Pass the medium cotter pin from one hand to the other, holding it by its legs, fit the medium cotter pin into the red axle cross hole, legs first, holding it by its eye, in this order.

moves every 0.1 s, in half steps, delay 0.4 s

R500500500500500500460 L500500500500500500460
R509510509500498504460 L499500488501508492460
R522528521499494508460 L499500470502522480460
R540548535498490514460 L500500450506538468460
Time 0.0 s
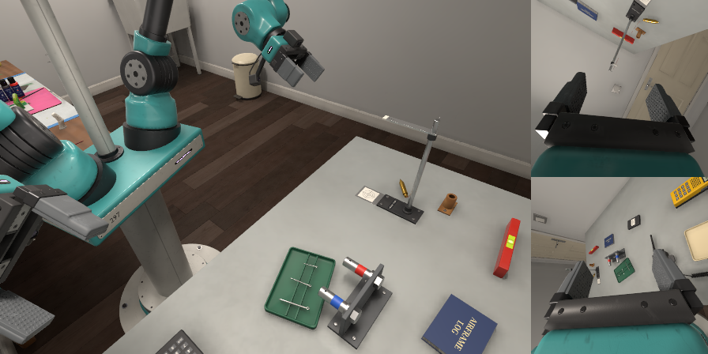C540 R449563286583548470444562444094 L519576419562551440555526579094

R555568548496488520460 L500500430507552454460
R564578555493486523464 L499500419508558449460
R564580555491484523500 L497500419508560447462
R564578557489482523500 L495502421508560447500
R564580557489484523500 L495502421508560447500
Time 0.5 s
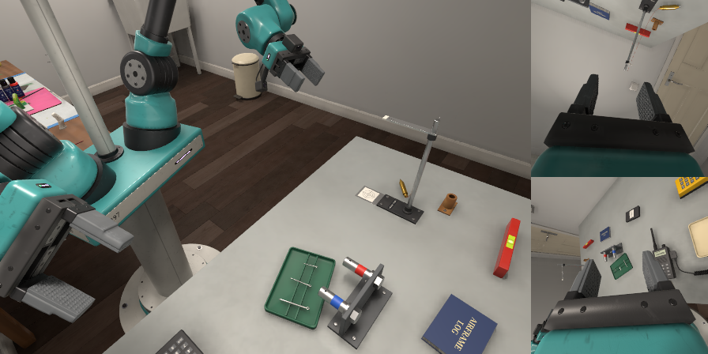C540 R456571291580554474443556441062 L519575411557541429574512566056

R564580557488484521500 L495502421508562447500
R564578555486484521500 L495504421508560447500
R564576555484484518500 L494506423508560447500
R566578558482484516500 L494506423510560447500
R564578555480484516500 L494506425510560447500
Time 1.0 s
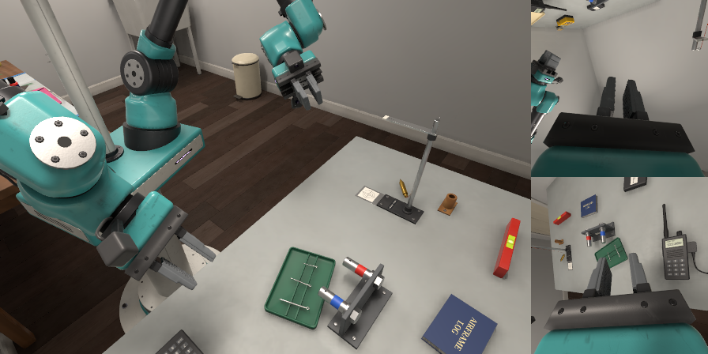C540 R474593307570568479442537428031 L517576388525525407592463515013

R565574553480484514500 L494506427508560447500
R559570551483486512500 L494508425508560447500
R551560544483490508500 L496506427510560447500
R539544530485492504500 L497506435509552453500
R530532523490494503500 L498506443507546458500
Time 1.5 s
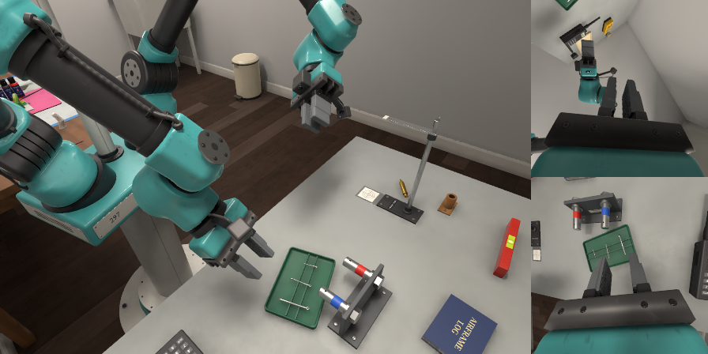C540 R491614322561576477450515415031 L515577367483530406556425466013

R517518514494496503500 L497506457504536466500
L499504472503524476500
L500502484503512488500
R500500500 L501502492502504496500
hold
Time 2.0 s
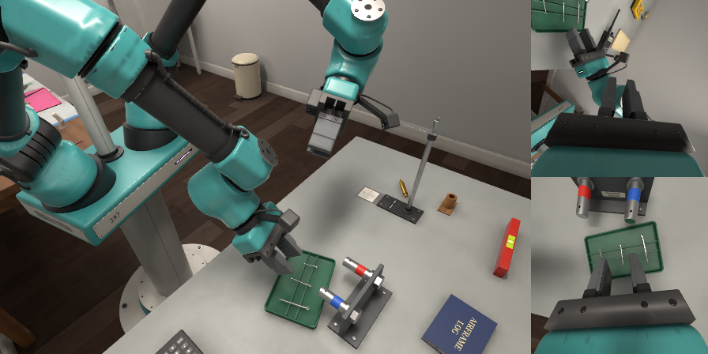C540 R503627331558577473457501410031 L514579350457550425495415447013

hold
R500502500500500500486
R502508498500502500500
R505516494
R509526491500504500500
R509534489
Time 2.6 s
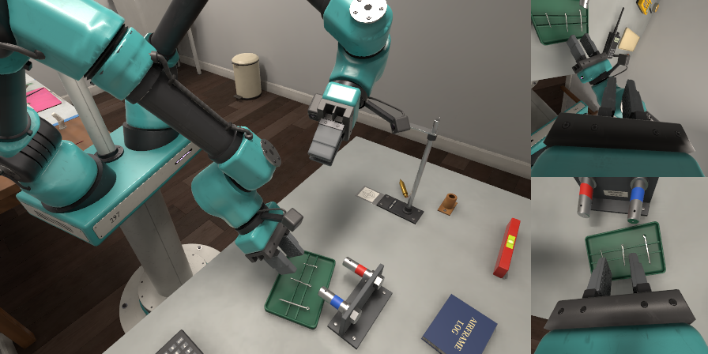C540 R503628332558577472457500410031 L514580347455554429484417447013

R509534491500502500500
R507526495
R504520498
R502512498
hold
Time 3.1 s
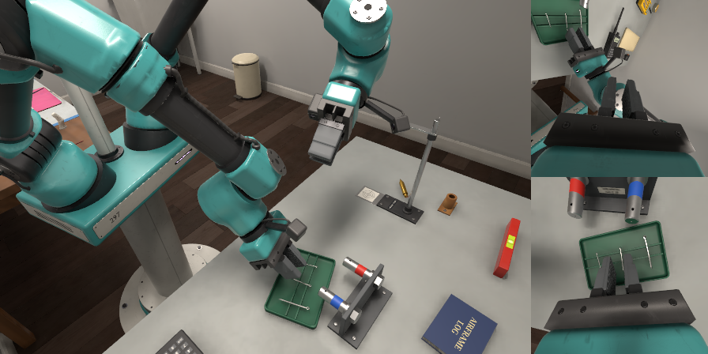C540 R505633330557577471455500411017 L514580347455554429484417447013

hold
hold
R500500500500500500484
hold
hold
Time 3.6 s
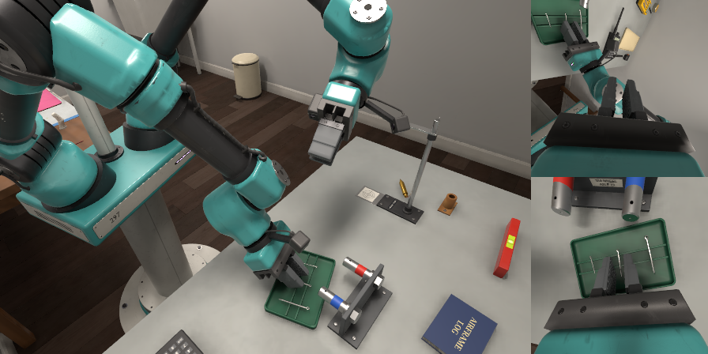C540 R506638329557577471455500411017 L514580347455554429484417447013

hold
R500492500
R500480500
R498460502502498498500
R496438504506492497500
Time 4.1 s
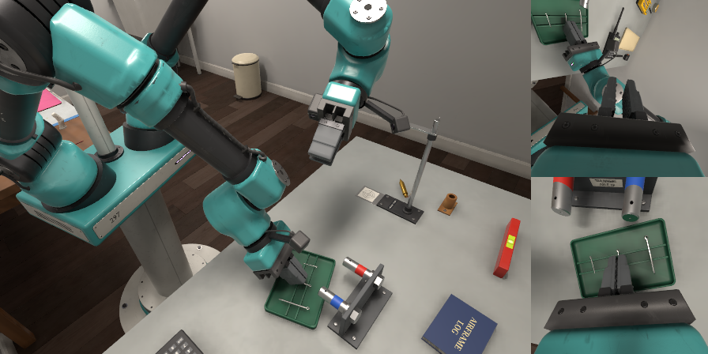C540 R506638329557577471455500411001 L514580347455554429484417447013

R491424507515482496500
R487422511525472491500
R483422512528464485500
R483424512528460481500
R483428512526462479500
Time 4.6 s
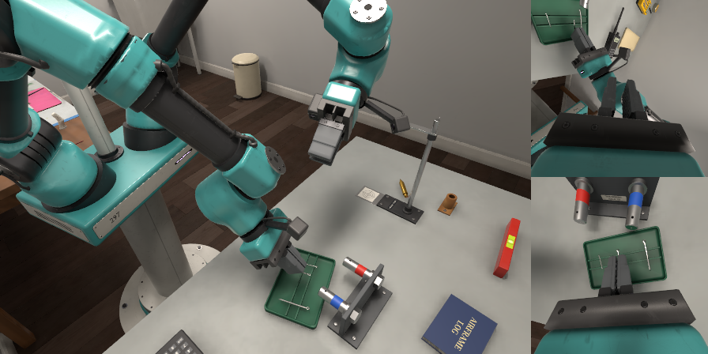C540 R505627330560577476459504409001 L514580347455554429484417447013

R481430512527462477500
R481434510523462476500 L498502496
R483442510520464480500 L495508489
R485450508516470482500 L488514483
R487456507514474483500 L483520474
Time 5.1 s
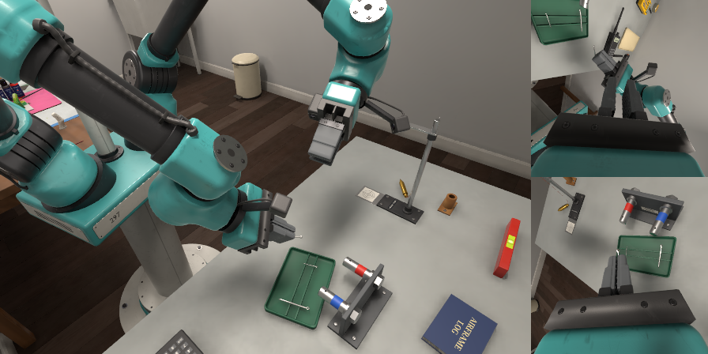C540 R501607333572567516493530405001 L514580347455554429484417447013

R487464505512476485500 L481522470498500500500
R491470505509480487500 L483520472
R493476505507486491500 L488514481
R494484503505490494500 L491510487
R496490502502492496500 L495506491
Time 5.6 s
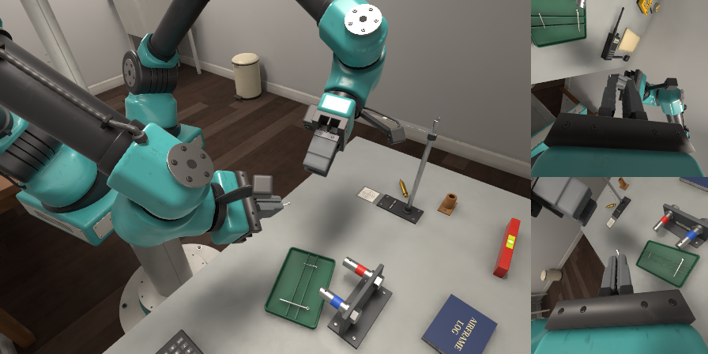C540 R496592336573550546526543413001 L511583342455554429484417447013

hold
R500498500
hold
hold
hold
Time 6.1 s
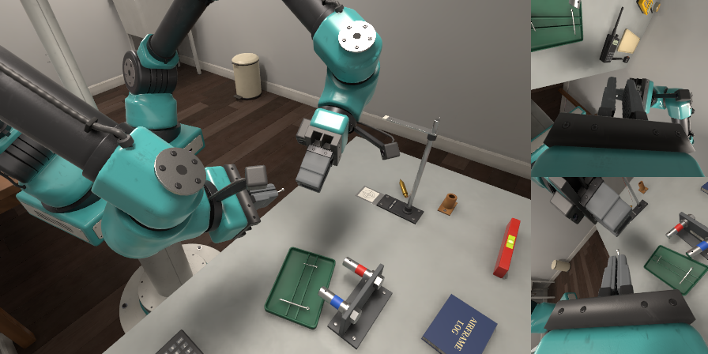C540 R495588337571542557538544419001 L508586338455554429484417447013

L492502497
L484506496
L477506493
L477506493
L481506494
L486504496
L492502497
hold
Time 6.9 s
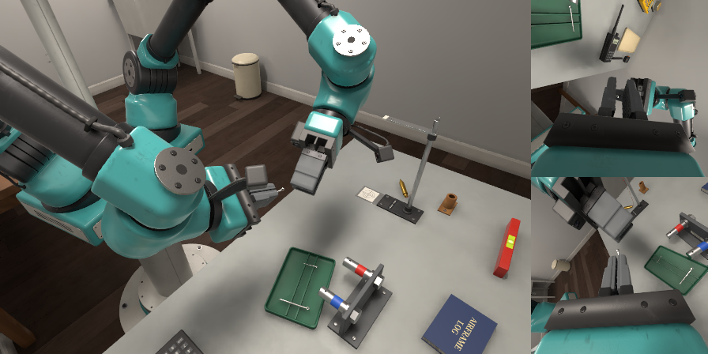C540 R495587337571542557538544419001 L505587337455554429484417447013

L500500500
hold
hold
L500500500500500500486
hold
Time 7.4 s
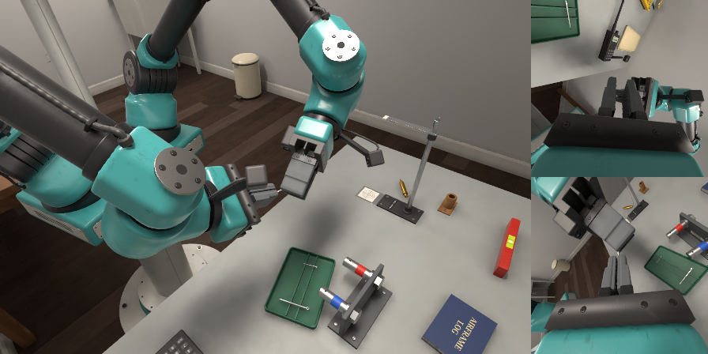C540 R495587337571542557538544419001 L502588336455554429484417447013

hold
hold
hold
hold
R500500500500500498513
hold
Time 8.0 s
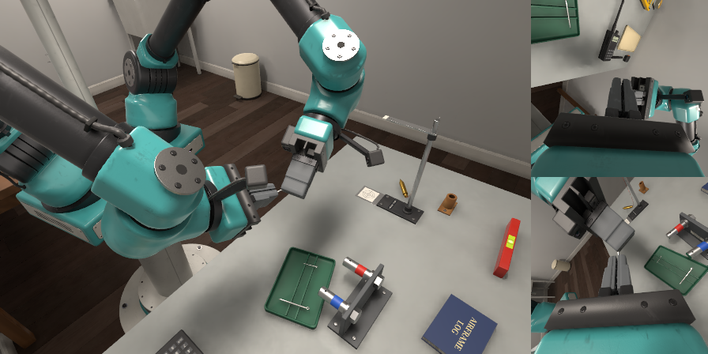C540 R495587337571542557538544419001 L502588336455554429484417447001

hold
hold
R489500495 L510502499501504492500
R466498482 L528506499500508480500
R451502466487504507500 L543514497500516460500
R451510454462510518500 L553526490501524440500
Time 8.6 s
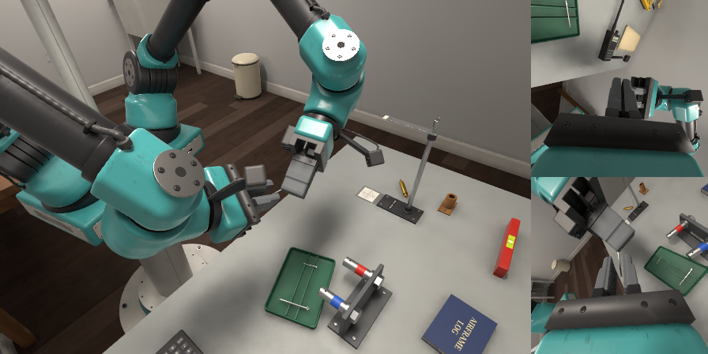C540 R495587337571542557539544419014 L502588336455554429484417447001

R465512454445514520500 L558534482500530426500
R490512463442516516500 L558536482499530421500
R505510472451516509500 L559536480499530419500
R508504481466512502500 L559536480499530419500
R505502489480508500500 L555540480498530423500
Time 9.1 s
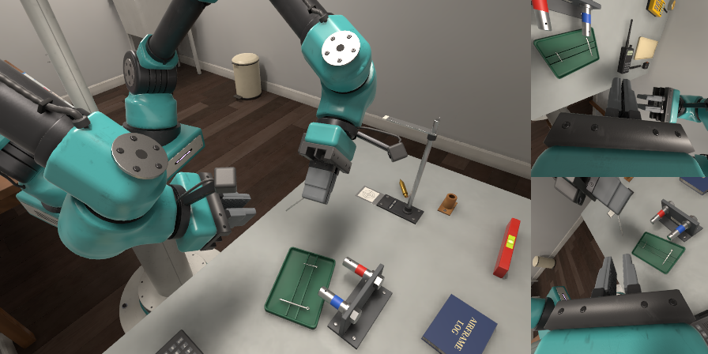C540 R485589329570557544531531410014 L512592335467568435448429453001

R502502496490504499500 L548542481499526434500
L532542485499518454500
L513542493499508476500
L504532498
L500514500
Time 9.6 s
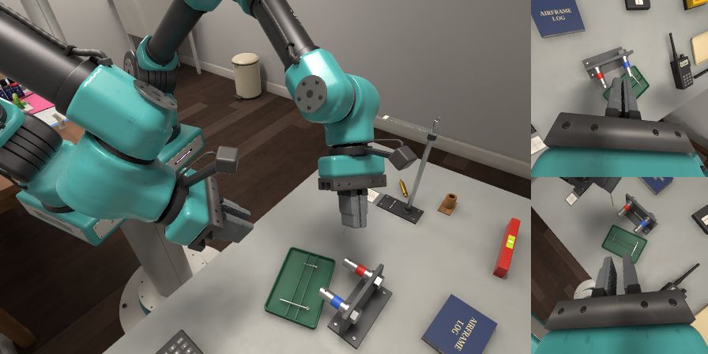C540 R485590323570570515520501402014 L528603330503578438404485477002

L500506500
hold
hold
hold
L496502500
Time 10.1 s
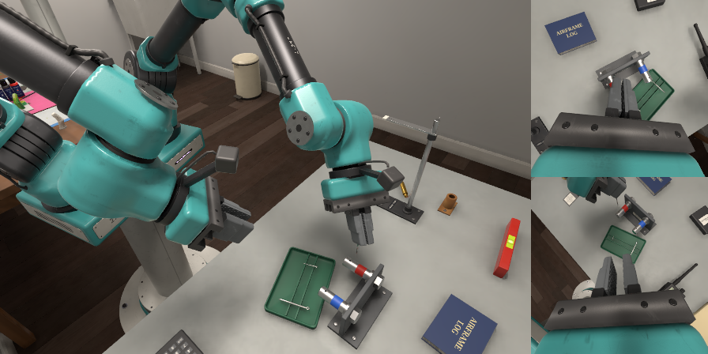C540 R485590323570570515520500402014 L531611328512577437402500482002

L494504499
L492506499500500502500
L490508497
L490510497
L496510500
L500508500
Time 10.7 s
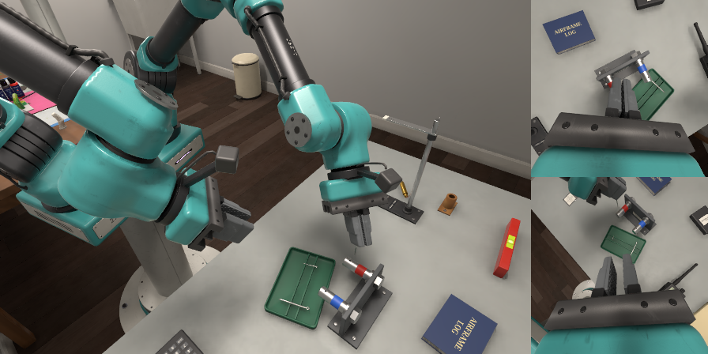C540 R485590323570570515520500402014 L530612328511577437402500482001

L500506500
hold
hold
hold
hold
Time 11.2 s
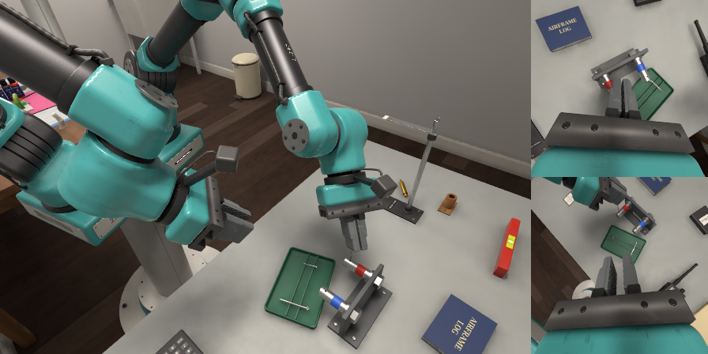C540 R485590323570570515520500402014 L528614328511577437402499482001

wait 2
L500502500
L500504500
L500508500500500502500
L500508500
L500510500
L500510500
L500510500
L500510500
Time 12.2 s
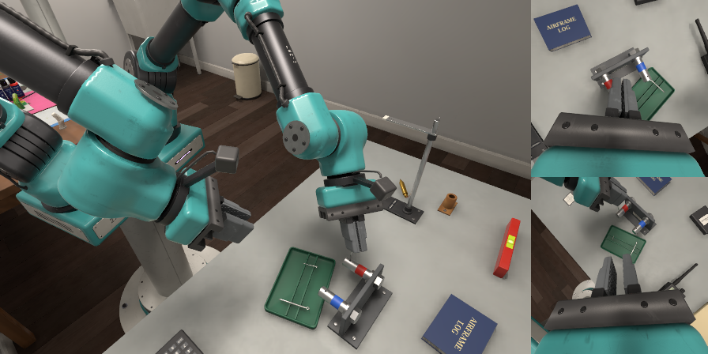C540 R485590323570570515520500402014 L528615328511577437402499482002

L500512500
L500512500
L500510500
L500510500
L500510500
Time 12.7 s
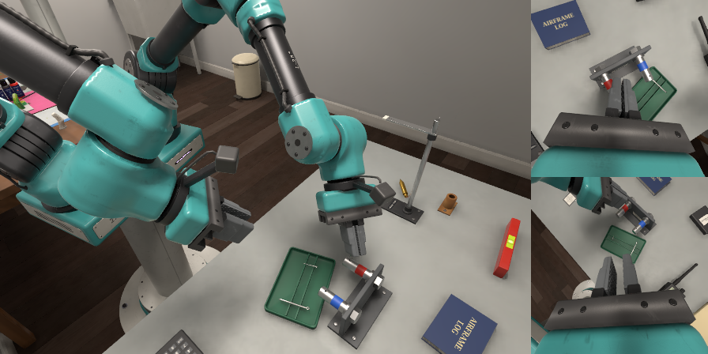C540 R485590323570570515520500402014 L528618328510577437402498482002

L500510500
L500510500
L500512500
L500512500
L500510500
